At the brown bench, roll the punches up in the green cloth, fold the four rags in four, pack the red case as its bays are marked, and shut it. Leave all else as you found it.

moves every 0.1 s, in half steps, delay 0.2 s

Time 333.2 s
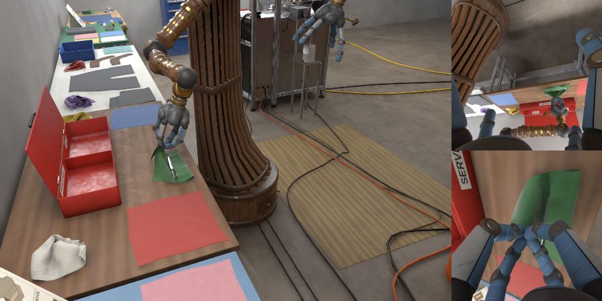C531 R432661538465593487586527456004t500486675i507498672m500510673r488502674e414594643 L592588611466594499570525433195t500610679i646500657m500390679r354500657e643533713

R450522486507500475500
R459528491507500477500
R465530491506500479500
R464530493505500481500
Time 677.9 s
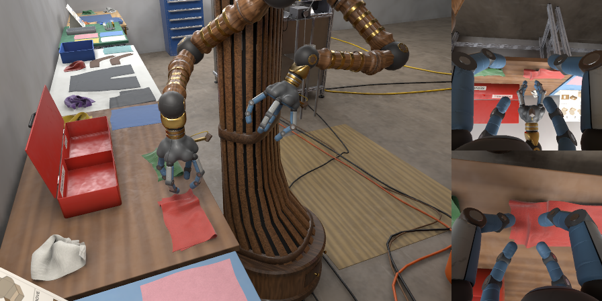C531 R456665482500600500468500405061t500460679i540500679m500540679r460500679e462581585 L530636522448582476582541460099t500560679i560500679m500441679r440500679e661591581

R487480489499490502500t500496500i504500500m500504500r496500500e499510487
R488482487500488500500t500495500i505500500m500505500r495500500e497510484
R490484486500486500500i504500500m500504500e498510482
R490484486500484500500t500495500i506500500m500506500r494500500e498510482
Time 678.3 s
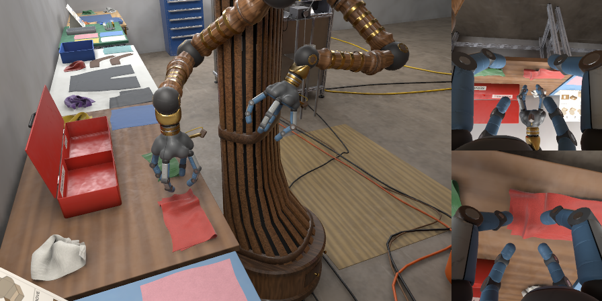C531 R453660479500600500475500403071t500455679i545500679m500545679r455500679e462583583 L530636522448582476582541460099t500560679i560500679m500441679r440500679e661592581

R490484488500484500500r496500500e496510483
R490484486500484500500t500494500i506500500m500506500r494500500e496510483
R493486489499488502500e497508484
R498492495
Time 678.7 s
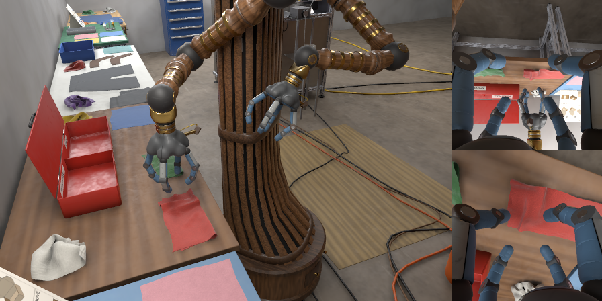C531 R451657475500600500487500401082t500449679i551500679m500551679r449500679e462585579 L530636522448582476582541460099t500560679i560500679m500441679r440500679e661592581

hold
hold
hold
Rt500498501i504500501m500503501r496500501
Rt500486504i524500504m500514503r475500504
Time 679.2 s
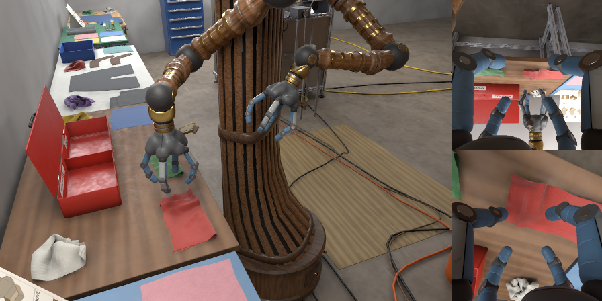C531 R450656474500600500491500400090t500445679i554500679m500554679r446500679e462586577 L530636522448582476582541460099t500560679i560500679m500441679r440500679e661592581

Rt500471505i557500498m500532504r444500498
Rt500455500i569500487m500541501r428500486
Rt500463497i558500481m500540497r443500481
Rt500478496i530500486m500526495r470500486
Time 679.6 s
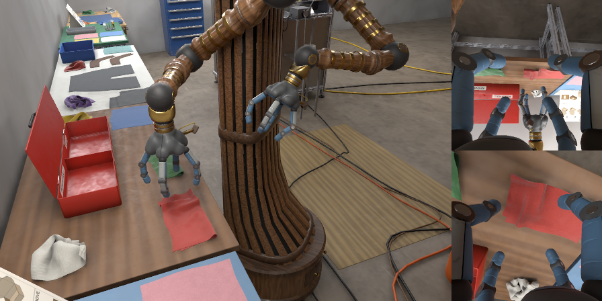C531 R450656474500600500491500400134t500423684i593500682m500577683r406500682e462586577 L530636522448582476582541460099t500560679i560500679m500441679r440500679e661592581

Rt500489497i516500489r484500489
Rt500494498i512500490r488500491
hold
Rt500501500
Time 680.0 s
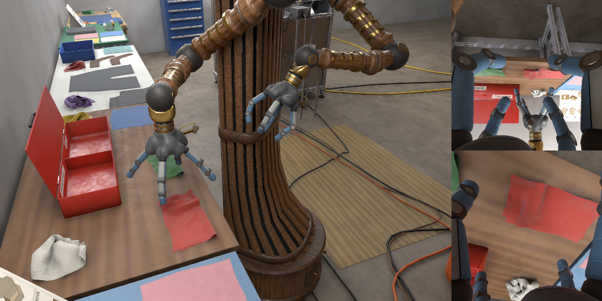C531 R450656474500600500491500400195t500391679i638500664m500609679r361500663e462586577 L530636522448582476582541460099t500560679i560500679m500441679r440500679e661592581

R500500504500498500500t500503501m500498501
R500502506500494500500t500508502i498500502m500491503r501500501e510510502
R499502508500492500500t500505500i501500500m500495500r500500499e512514502
R499504508500490500500t500503499m500497499e505504504
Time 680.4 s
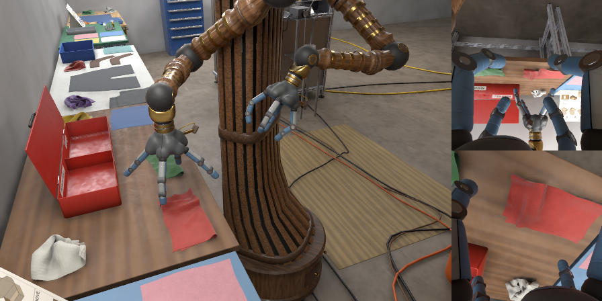C531 R450656474499600500492500400195t500391679i646500657m500609679r354500658e461586578 L530636522448582476582541460099t500560679i560500679m500441679r440500679e661592581

R498504510500490500500t500501499m500499499r499500499e503500503
R498502510500490500500t500502499m500497499e509506504
R499504508500490500500t500503500m500496500e510510502
R500504506500492500500t500504500m500496500
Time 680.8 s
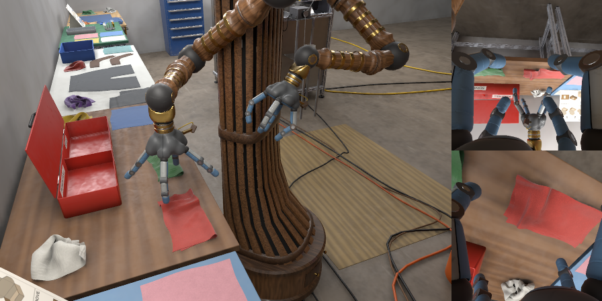C531 R450657476500600500500500400187t500397679i646500657m500603679r358500661e463587579 L530636522448582476582541460099t500560679i560500679m500441679r440500679e661591581

R499504508500492500500t500504500m500495500
R499502508500490500500e507506505
R499504508500490500500t500507500m500496500e512512502
R501504509500492500500t500508500m500496500
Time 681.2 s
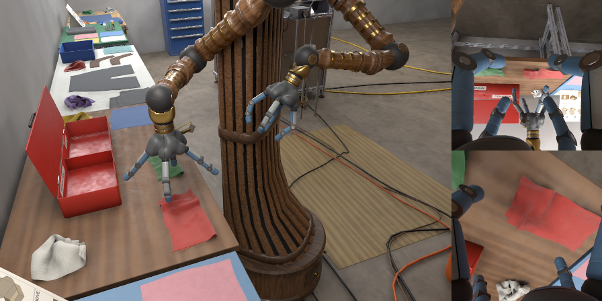C531 R449658477500600500507500400176t500402679i646500657m500597679r356500659e465588580 L530636522448582476582541460099t500560679i560500679m500441679r440500679e661591581

R501504509500492500500t500509500m500496500
R499502508500490500500t500506500m500496500
R497502507500490500500t500506500m500492500
R498504510500490500500t500505500m500495500e509508504
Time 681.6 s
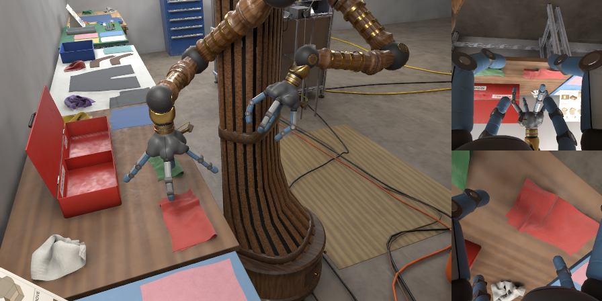C531 R449659478500600500514500401161t500411679i646500657m500592679r356500659e466589581 L530636522448582476582541460099t500560679i560500679m500441679r440500679e661591581

R498504510500490500500t500506500m500492500e514512503
R499502508500492500500t500505500m500495500
R499502508500492500500t500506500m500495500
R499504508500490500500m500495500
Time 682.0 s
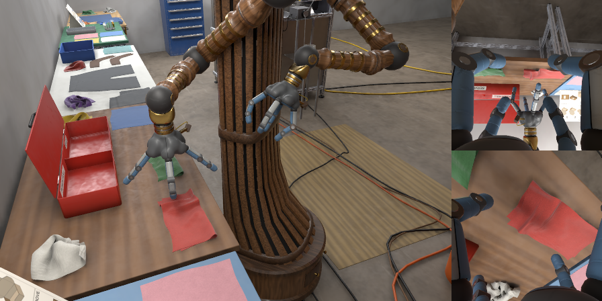C531 R449660480500600500521500402147t500418679i646500657m500584679r356500659e468589582 L530636522448582476582541460099t500560679i560500679m500441679r440500679e661591581

R499504508500490500500t500506500m500495500
R499504508500492500500m500495500
R499504508500490500500t500507500m500495500
R501504509500490500500t500504500m500495500e486480508
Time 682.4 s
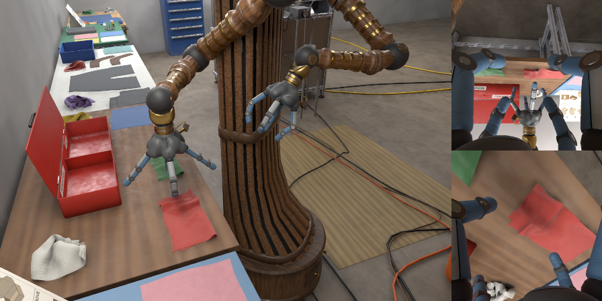C531 R448661481500600500528500404134t500425679i646500657m500579679r356500659e467588583 L530636522448582476582541460099t500560679i560500679m500441679r440500679e661591581

R502504507500492500500t500503500m500495500e485478507
R500506504t500504500m500495500e492490504
R500508504t500505500m500495500e497496501
R500508504t500505500m500495500e493490502
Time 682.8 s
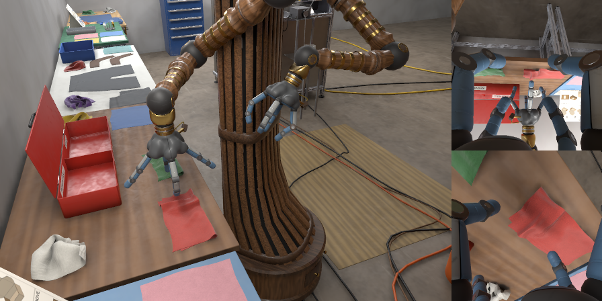C531 R448663482500600500534500406123t500430679i646500657m500573679r356500659e465585585 L530636522448582476582541460099t500560679i560500679m500441679r440500679e661591581

R501506503m500495500e489486502
Rt500502500m500495500e493492502
Rt500502500i499500501
R501498503t500507499i496500503m500491499r501500500
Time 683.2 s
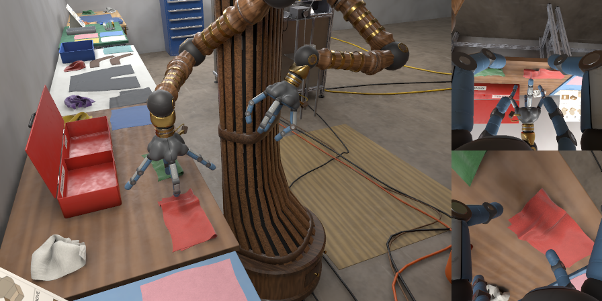C531 R448665483500600500534500406112t500435679i646500657m500567679r356500659e464583585 L530636522448582476582541460099t500560679i560500679m500441679r440500679e661591581

Rt500499500i499500500m500499500r497500498
R501500503t500501500i501500499m500498500r497500497
R503504503
R503508503t500501500
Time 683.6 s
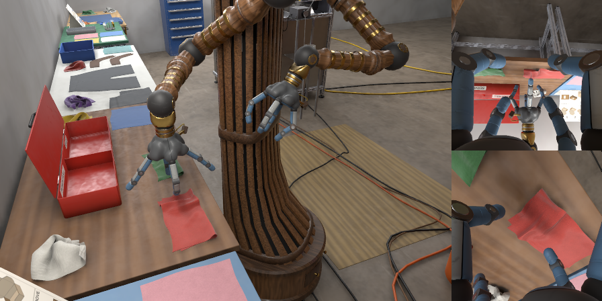C531 R448664483500600500534500406104t500438679i644500659m500562679r358500661e463582585 L530636522448582476582541460099t500560679i560500679m500441679r440500679e661591581

R503510503t500503499i498500502m500494499r498500498
R503510503t500501500i500500501m500499500r497500497
R500508504t500504500m500496500
R500508504t500504501m500496501
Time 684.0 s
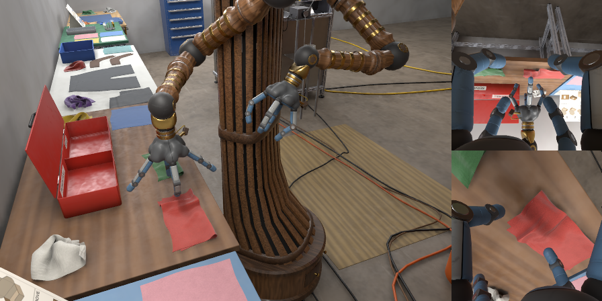C531 R449667483500600500534500406100t500440678i645500658m500559678r358500661e464583585 L530636522448582476582540460099t500560679i560500679m500441679r440500679e661591581

R503508503t500504500e493490502
R503510503t500504500m500495500e487484500
R502510505t500505500m500495500e494492500
R500508504m500495500e501502503
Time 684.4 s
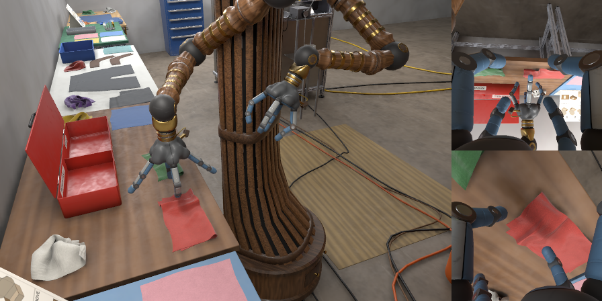C531 R449669484500600500534500406092t500444679i645500658m500556679r358500661e464583585 L530636522448582476582541460099t500560679i560500679m500441679r440500679e661591581

R501508503t500504500m500495500e502504501
R503508503t500505500i501500499m500495500
R503508503m500495500
R502508505t500505500m500495500
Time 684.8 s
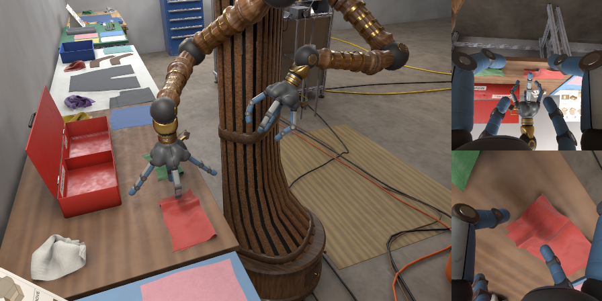C531 R450671484500600500534500406080t500450679i645500658m500550679r358500661e463582586 L530636522448582476582541460099t500560679i560500679m500441679r440500679e661592581

R502510505t500505500m500495500
R503512503t500505500m500495500
R501514503t500501500m500498500
R499518502t500504499i500500499m500493498r497500497
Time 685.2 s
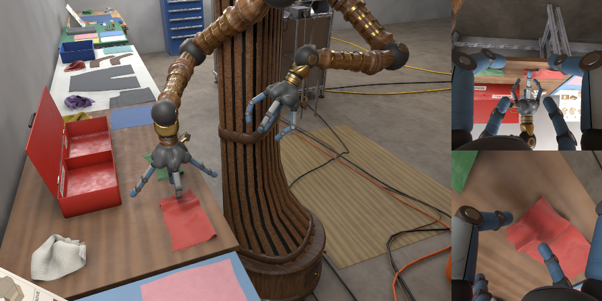C531 R450673485500600500534500406068t500456679i645500659m500544679r358500661e464583586 L530636522448582476582540460099t500560679i560500679m500441679r440500679e661591581

R499520502t500499500i501500498m500499500r496500496
R501520503t500504499i501500499m500494498r497500497
R501520503t500500501i504500496m500501501r495500496
R501516503t500502500m500497500
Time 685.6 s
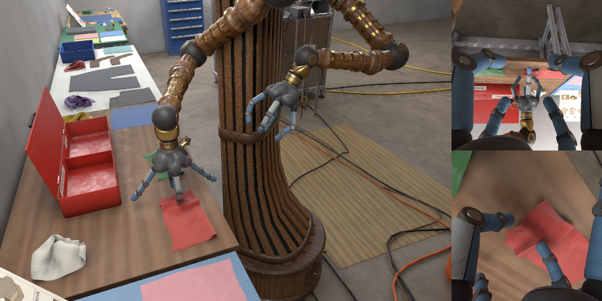C531 R450678485500600500534500406061t500458678i641500662m500539678r359500662e465584585 L530636522448582476582540460099t500560679i560500679m500441679r440500679e661591581

R501510503t500505498i501500499m500492497r499500499
R501506503t500501500i503500497m500502500r496500496
R499506502t500499501i503500497m500504501
R500504500i506500494r495500496
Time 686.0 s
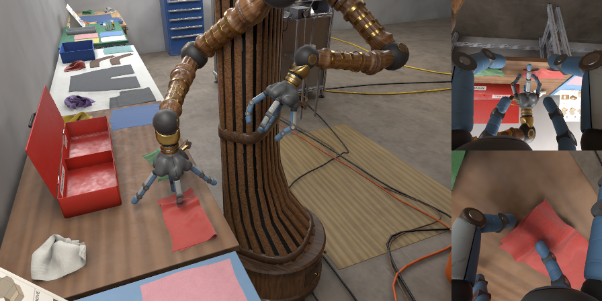C531 R450681485500600500534500406052t500463677i640500663m500534677r358500661e466585585 L530636522448582476582540460099t500560679i560500679m500441679r441500679e661591581

Ri507500494r495500496
Rt500499500m500504502
Ri504500497r499500499
Ri503500497m500505502r499500499
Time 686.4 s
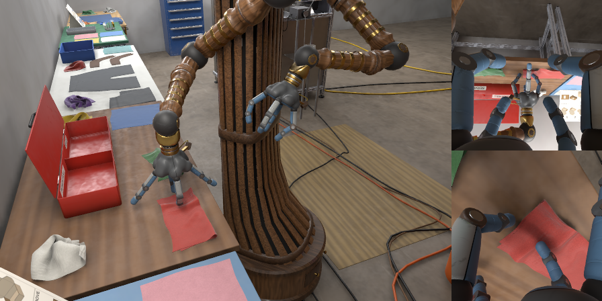C531 R450682485500600500534500406057t500461679i642500661m500537677r355500658e466586584 L530636522448582476582540460099t500560679i560500679m500441679r440500679e661591581

Rt500501500i501500499m500502501r499500499
R502500501t500505499i499500500m500496499r501500500
R503500499t500504500i501500499m500499501r498500498
R501500496t500502499i501500500m500498500r498500498
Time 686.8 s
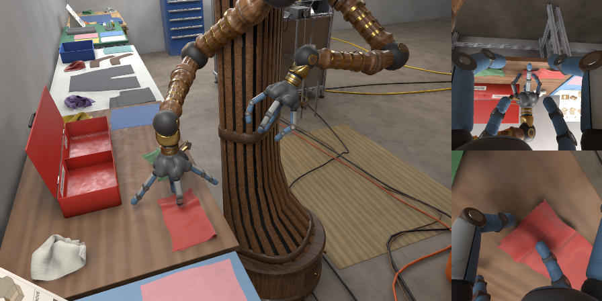C531 R450682485500600500534500406057t500461679i645500658m500537678r356500659e466586584 L530636522448582476582541460099t500560679i560500679m500441679r440500679e661591581

R501500496t500500501i502500499m500502502
R503500497m500502501e511516498
Rt500504499i498500502m500497499r498500498e518520498
R503500497t500509496i495500505m500490496r502500501
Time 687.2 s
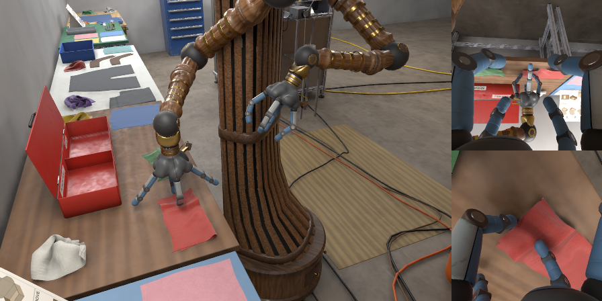C531 R450682484500600500534500406050t500464678i646500658m500534677r358500661e466586584 L530636522448582476582541460099t500560679i560500679m500441679r440500679e661591581

Ri492500507r505500504
R501500496t500508497i492500507m500489496r506500505
R501500496t500497503i504500496m500505504r491500492
R503498497t500497504m500505505
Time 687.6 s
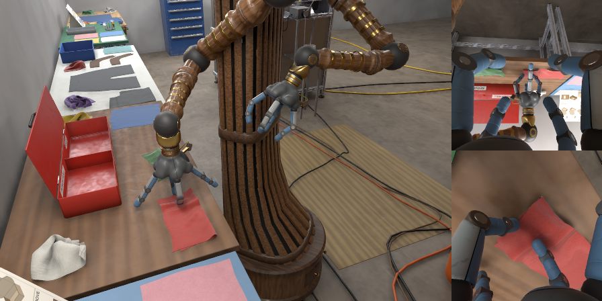C531 R451682483500600500534500406034t500472675i640500663m500525674r365500667e468589583 L530636522448582476582541460099t500560679i560500679m500441679r440500679e661591581

R503498499t500498503m500504504
R503500499t500502502m500499502e511514498
R503500499t500503501m500498501e518522498
R503502497t500504500m500497501e510514497
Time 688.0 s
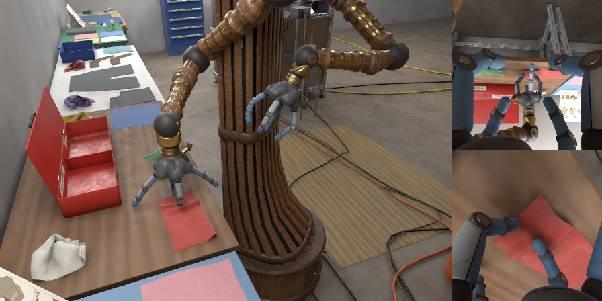C531 R451682482500600500534500406037t500471678i645500658m500527678r355500658e467589582 L530636522448582476582540460099t500560679i560500679m500441679r440500679e661591581

R501502496t500505500m500496501
R501502496t500504498i499500501m500495498r501500501
R501502498t500509496i494500505m500488494r506500505
Rt500511495i492500506m500485492r508500506
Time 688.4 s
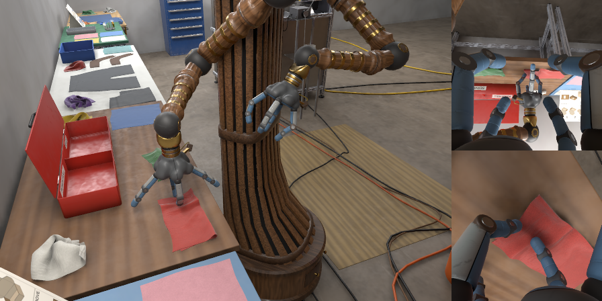C531 R451681481500600500534500406027t500476679i645500658m500523678r354500658e469592582 L530636522448582476582541460099t500560679i560500679m500441679r440500679e661591581

Rt500509496i492500506r508500506
Rt500504498i492500506r508500506
Rt500500501i492500505m500500501r508500505
Rt500497502i492500505m500504503r508500505
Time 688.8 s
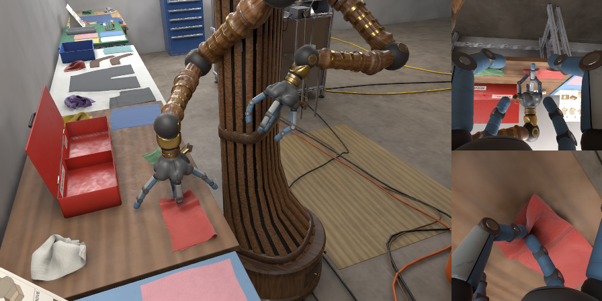C531 R451682481500600500534500406002t500487673i637500664m500509671r363500664e469592581 L530636522448582476582541460099t500560679i560500679m500441679r440500679e661591581

Rt500497502i492500505m500505503r508500505
Rt500497502i493500504m500505503r507500504
Rt500497502i495500503m500505503r505500503
Rt500497502i499500501m500505503r501500501
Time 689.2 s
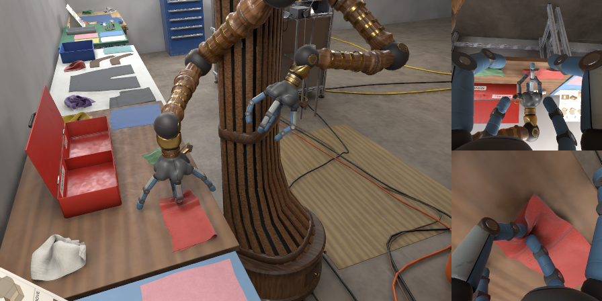C531 R451682481500600500534500406007t500485675i628500670m500512673r372500670e469592581 L530636522448582476582541460099t500560679i560500679m500441679r440500679e661591581

Ri505500498m500504503r495500498
Rt500498501i508500496m500504502r492500496
Rt500498501i509500494r491500494
Ri508500494r492500494
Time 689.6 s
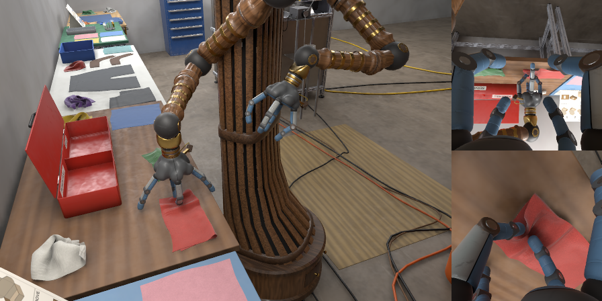C531 R451682481500600500534500406015t500482677i628500671m500517677r372500671e469592581 L530636522448582476582541460099t500560679i560500679m500441679r440500679e661591581

Rt500498501i507500495m500502501r493500495
R501498503t500497501i506500496m500503501r494500496
Rt500496502i506500495m500504502r494500495
R500496504t500493501i506500495m500508501r494500495
